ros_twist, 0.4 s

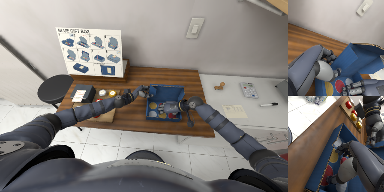R 428 -109 877, 17 1 -99, 0 100 1, 75, tips 14 2 124, 21 92 125, 4 92 126, -13 94 122, -27 95 107. L 513 2 967, 4 -94 -34, -100 -4 0, 12, tips 15 -36 123, 21 -62 124, 4 -63 124, -12 -62 121, -27 -63 109. Base. Head 7 57. Camera 117 9 1546, 54 6 -84, 11 -99 0

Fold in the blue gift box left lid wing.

right_twist: {linear: {x: 0.000, y: 0.000, z: 0.000}, angular: {x: 0.00, y: 0.00, z: 0.00}}
right_gripper: {position: 0.073}
right_thumb: {thumb_x: -0.001, thumb_y: -0.010, thumb_z: 0.000}
right_index: {index_x: -0.001, index_y: 0.003, index_z: -0.001}
right_middle: {middle_x: 0.000, middle_y: 0.003, middle_z: -0.002}
right_ring: {ring_x: 0.000, ring_y: 0.000, ring_z: 0.000}
right_little: {little_x: 0.000, little_y: 0.000, little_z: 0.000}
left_twist: {linear: {x: 0.000, y: 0.000, z: 0.000}, angular: {x: 0.00, y: 0.00, z: 0.00}}
left_gripper: {position: 0.000}
left_thumb: {thumb_x: 0.001, thumb_y: -0.016, thumb_z: -0.005}
left_index: {index_x: -0.001, index_y: 0.012, index_z: -0.004}
left_middle: {middle_x: 0.000, middle_y: 0.010, middle_z: -0.001}
left_ring: {ring_x: 0.000, ring_y: 0.003, ring_z: 0.001}
left_little: {little_x: 0.000, little_y: 0.007, little_z: 0.000}
cmd_vel: {linear: {x: 0.000, y: 0.000}, angular: {z: 0.000}}
head: {pan: 0.00, tilt: 0.00}
